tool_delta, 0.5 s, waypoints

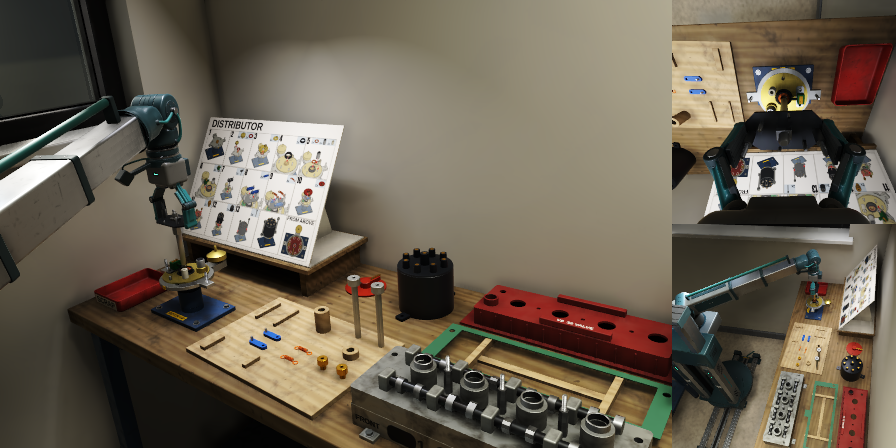R -366 375 1120, 0 100 0, -78 0 63, 87. Base. Camera 587, -3 34 94, 100 8 0

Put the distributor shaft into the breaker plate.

R500500509500500500491
